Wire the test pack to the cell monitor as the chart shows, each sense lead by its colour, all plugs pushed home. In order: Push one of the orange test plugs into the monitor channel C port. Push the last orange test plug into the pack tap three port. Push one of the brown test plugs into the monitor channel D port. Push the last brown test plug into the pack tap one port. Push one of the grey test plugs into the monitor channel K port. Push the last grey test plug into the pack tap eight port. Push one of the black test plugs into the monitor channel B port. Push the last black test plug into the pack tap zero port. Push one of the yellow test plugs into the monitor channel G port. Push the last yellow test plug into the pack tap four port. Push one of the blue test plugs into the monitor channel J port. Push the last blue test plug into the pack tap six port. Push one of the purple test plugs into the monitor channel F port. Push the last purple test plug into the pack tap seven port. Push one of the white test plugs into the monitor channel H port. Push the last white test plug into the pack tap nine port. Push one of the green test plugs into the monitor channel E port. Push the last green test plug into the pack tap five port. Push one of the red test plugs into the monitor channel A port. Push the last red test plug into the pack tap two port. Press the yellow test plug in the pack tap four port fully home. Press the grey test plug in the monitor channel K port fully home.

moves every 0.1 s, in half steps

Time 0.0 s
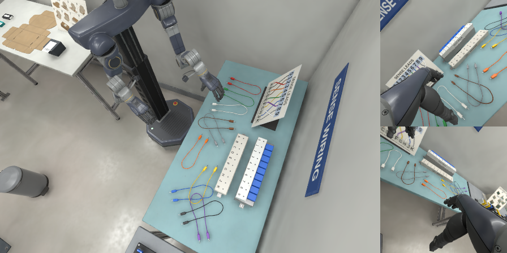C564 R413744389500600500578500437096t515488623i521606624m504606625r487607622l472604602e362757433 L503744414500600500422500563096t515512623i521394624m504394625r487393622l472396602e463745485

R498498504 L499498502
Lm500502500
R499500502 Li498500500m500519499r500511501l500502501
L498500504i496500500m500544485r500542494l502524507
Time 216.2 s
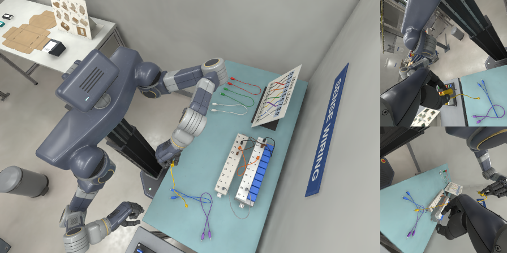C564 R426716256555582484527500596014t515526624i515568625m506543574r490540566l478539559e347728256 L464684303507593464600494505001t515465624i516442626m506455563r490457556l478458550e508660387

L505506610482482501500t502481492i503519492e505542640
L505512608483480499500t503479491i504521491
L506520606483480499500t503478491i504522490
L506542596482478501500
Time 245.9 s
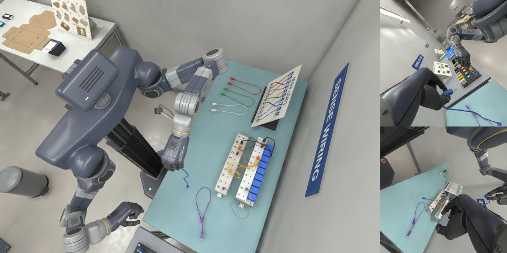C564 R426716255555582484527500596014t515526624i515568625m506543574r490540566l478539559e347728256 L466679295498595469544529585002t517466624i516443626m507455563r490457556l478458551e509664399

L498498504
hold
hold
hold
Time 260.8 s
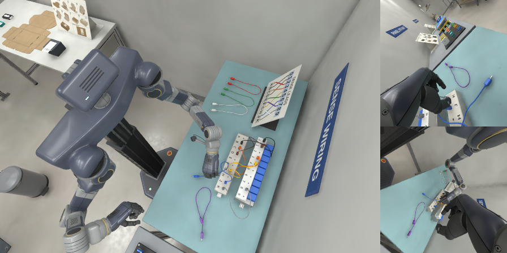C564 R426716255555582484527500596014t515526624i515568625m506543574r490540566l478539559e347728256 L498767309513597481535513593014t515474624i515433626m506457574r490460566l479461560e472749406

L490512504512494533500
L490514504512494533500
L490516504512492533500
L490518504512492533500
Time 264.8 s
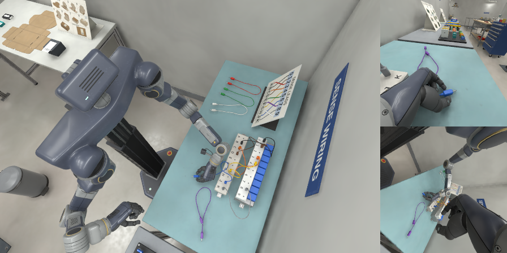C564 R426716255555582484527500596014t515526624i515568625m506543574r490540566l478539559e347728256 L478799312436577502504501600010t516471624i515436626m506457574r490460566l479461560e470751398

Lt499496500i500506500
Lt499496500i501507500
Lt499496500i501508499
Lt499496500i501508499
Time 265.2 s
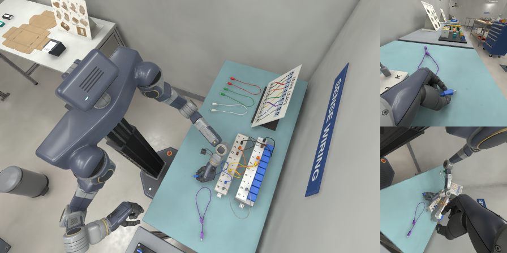C564 R426716255555582484527500596014t515526624i515568625m506543574r490540566l478539559e347728256 L478799312436577502504501600004t516468624i516441626m506457574r490460566l479461560e470751398

Lt499496499i501507498
Lt500488496i502515494m500500498r500500498l500500498
Lt500480492i503522490m501500497r500500497
Lt501478491i504523489m501500497r500500497l501500497
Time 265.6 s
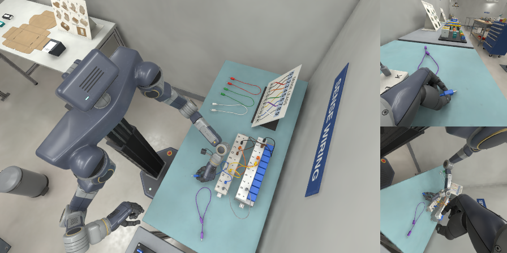C564 R426716255555582484527500596014t515526624i515568625m506543574r490540566l478539559e347728256 L478800312436577502504500600001t517467624i518444626m506457572r490460564l479461558e470751398

Lt500477491m500500497r500500497
Li502523490m500500497r500500497l501499497
Lt501478492m500500497r500500497
hold
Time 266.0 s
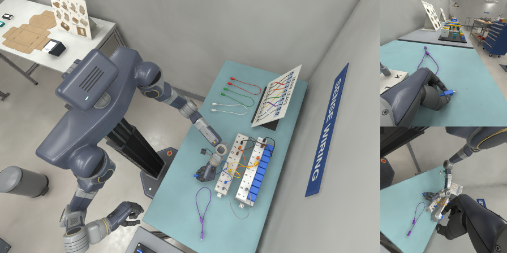C564 R426716255555582484527500596014t515526624i515568625m506543574r490540566l478539559e347728256 L478800312436577502504500600001t517467624i516445626m506456568r490460560l479460555e470751399

Lm500500497r500499497l500500498
L498492504
L498468504500500496500m500500497r500499498l500500498
L508438507496502490500t501480493i503520492r500499498l500499498
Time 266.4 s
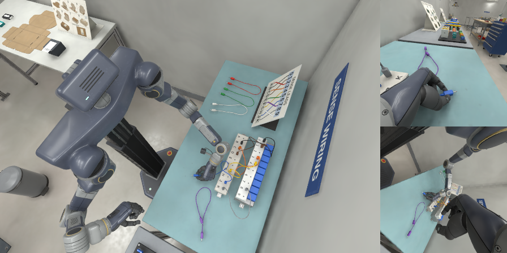C564 R426716255555582484527500596014t515526624i515568625m506543574r490540566l478539559e347728256 L478797312437578502504500600001t516466624i516445626m507456565r490459558l479460553e469751399

L522416515491504481500t501483494i503517493m500499498
L540412525488504476500t502481493i500520491r499499499
L555420534489504474500t507479492i497522489m500499499r499498499l500499499
L565426537491504475500t508478492
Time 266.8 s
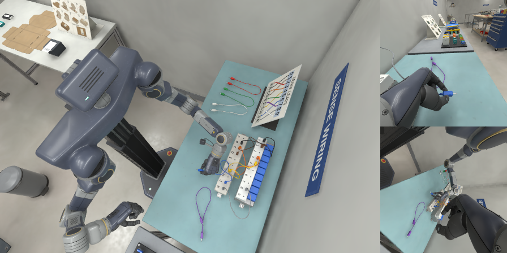C564 R425716255555582484527500596014t515526624i515568625m506543574r490540566l478539559e347728256 L487779317451587497507507599001t513466624i516444626m507455563r490458556l478458551e471750404

L569430537490504477500
L569434537490504477500t504484495i503516494
L569434537491504475500t502489497i502510496
L569434537491504475500
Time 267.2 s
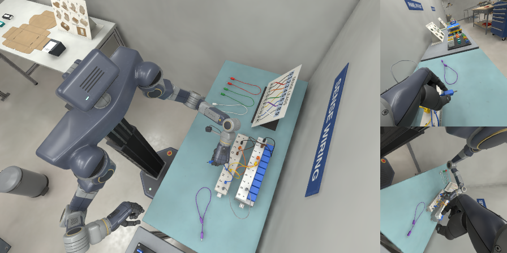C564 R426716255555582484527500596014t515526624i515568625m506543574r490540566l478539559e347728256 L503765324468594491511513599002t517467624i517444626m507455563r490457556l478458551e478744409

L568436539493504475500
L568436539493504475500
L569436537492504473500
L569436537492504473500
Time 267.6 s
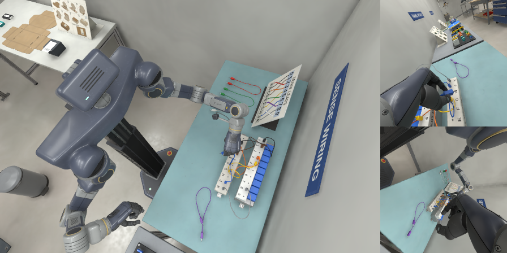C564 R426716255555582484527500596014t515526624i515568625m506543574r490540566l478539559e347728256 L518753331484598487517516597002t517467624i517444626m507455563r490457556l478458551e486737413

L571436538494504474500
L570440535494506474500
L571446531493506469500
L566466518492506467500
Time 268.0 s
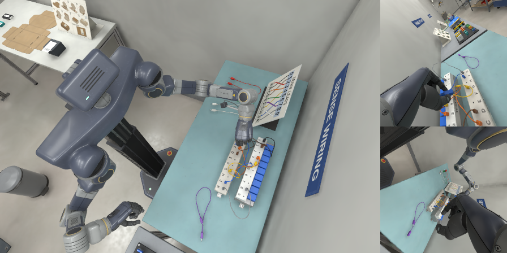C564 R426716256555582484527500596014t515526624i515568625m506543574r490540566l478539559e347728256 L537738338507598481525517595002t517467624i517444626m507455563r490457556l478458551e492729416

L553498498493506465500
L535532473493506465500
L518562451495506465500t501488496i501512496
L506568433495504465500t501485495i502515495
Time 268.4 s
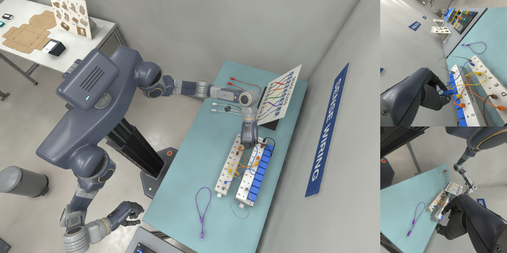C564 R426716256555582484527500596014t515526624i515568625m506543574r490540566l478539559e347728256 L546743333531592475534514593002t517467624i516444626m507455563r490457556l478458551e491732414

L497558419495504464500t502483494i503517493
L490542409495506464500t502482494i504519492
L487524406495506464500t502479493i504521491
L490528418495506464500t502477491i502523489
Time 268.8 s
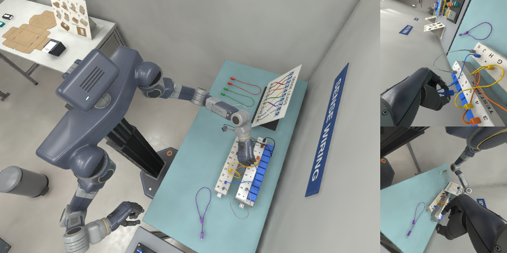C564 R426716255555582484527500596014t515526624i515568625m506543574r490540566l478539559e347728256 L547752316550582471539508591001t517466624i521444626m507455563r490457556l478458551e487738407

L494554441497506464500
L498566467497504471500t505477491i504523490
L501558487498502484500
L501540498t504481493i504519492
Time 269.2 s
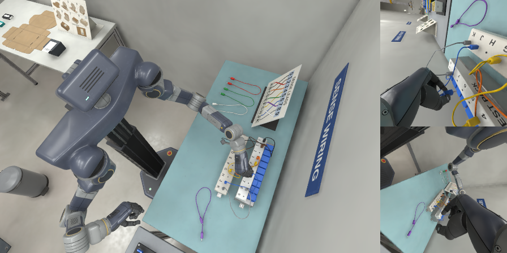C564 R426716255555582484527500596014t515526624i515568625m506543574r490540566l478539559e347728256 L547764305566567467544500590001t517466624i516444626m507455563r490457556l478458551e481743404

L499518502499500497500t501488496i502513495
Lt500491497i498512495
Lt502490497i495513495
Lt503490497i500512496
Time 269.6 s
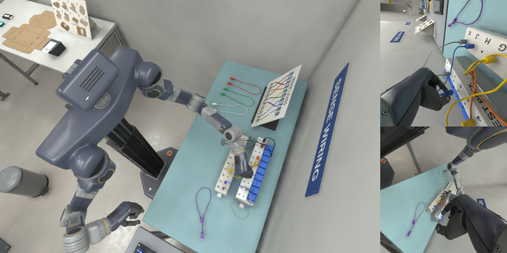C564 R426716255555582484527500596014t515526624i515568625m506543574r490540566l478539559e347728256 L547767305567566467544500590002t517467624i516444626m507455563r490457556l478458551e480744404

Li501511496
hold
hold
L500500500506500496500
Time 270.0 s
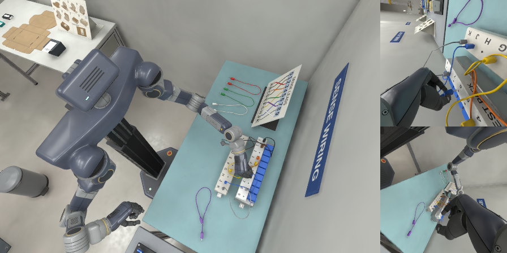C564 R426716255555582484527500596014t515526624i515568625m506543574r490540566l478539559e347728256 L547767305567566467544500590002t518467624i516444626m507455563r490457556l478458551e480744404

L501502498510500491500
L500502500
L499502502502500496500t500489497
L499504502
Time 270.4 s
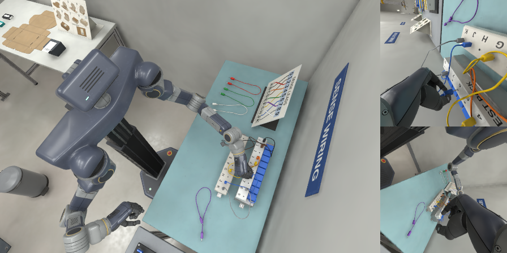C564 R426716255555582484527500596014t515526624i515568625m506543574r490540566l478539559e347728256 L547767304570565470544494590002t518467624i516444626m507455563r490457556l478458551e481744403

L499508502
L498508504
L498508504
hold
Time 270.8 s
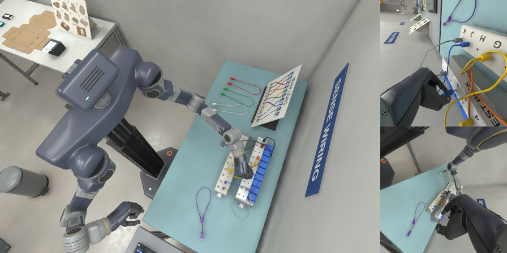C564 R426716255555582484527500596014t515526624i515568625m506543574r490540566l478539559e347728256 L548769304570565470544494590002t517467624i516444626m507455563r490457556l478458551e480744403

hold
Lt500487496i502513495
Lt501484495i503516494
L500504504t502479492i504521491
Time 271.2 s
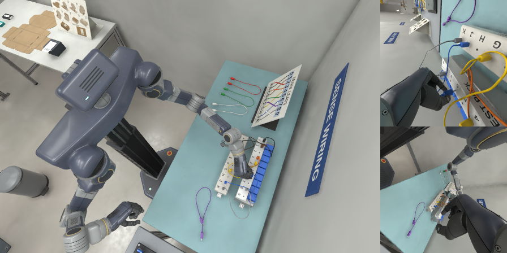C564 R426716255555582484527500596014t515526624i515568625m506543574r490540566l478539559e347728256 L547769304570565470544494590002t517467624i516444626m507455563r490457556l478458551e480744403

L501512507t503469486i506530484m500500501r500500501l500501501
L504522512t504463481i508537478
L505532513l501500500
L507538514m500500499r500500499
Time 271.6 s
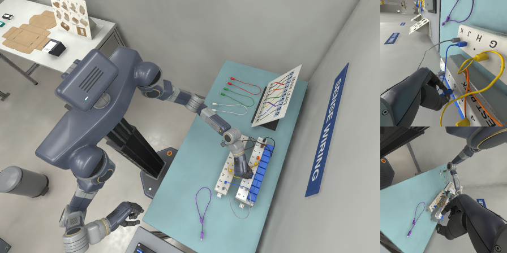C564 R425716255555582484527500596014t515526624i515568625m506543574r490540566l478539559e347728256 L548771305571564469544495590000t516464623i516443626m507455564r490457556l478459552e479745403

L507536514t504465482i509538477
L506520511
L506510511t504467483i509542476
hold
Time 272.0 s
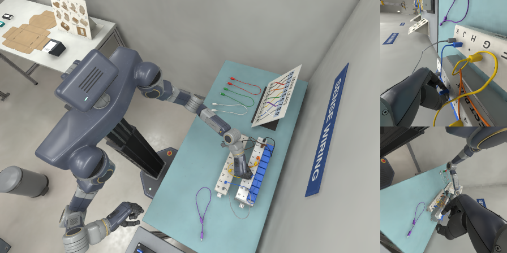C564 R425716255555582484527500596014t515526624i515568625m506543574r490540566l478539559e347728256 L548774305570564469544495589000t516462623i515441627m507455563r490457556l478458551e478746403

hold
hold
L502504505t504469484i509541477
L498500499500500500500t503478490i507533484m500500502r500501502l500501501
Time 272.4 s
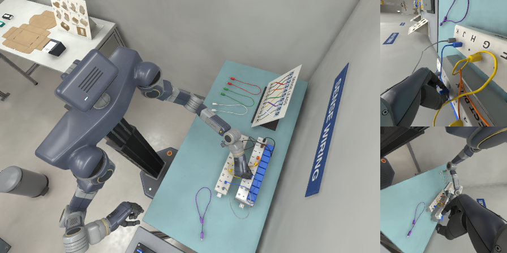C564 R425716255555582484527500596014t515526624i515568625m506543574r490540566l478539559e347728256 L548774306570564469544495590000t515461623i515440627m507455563r490457556l478458551e478746403

L498500499t500497499i502511495m500501504r500501503l500501503
L499500502t500510501i500494498m500501509r500502508l501503506
Lt499512501i499492499m500501505r500501505l501502507
Lt499513501i499492499
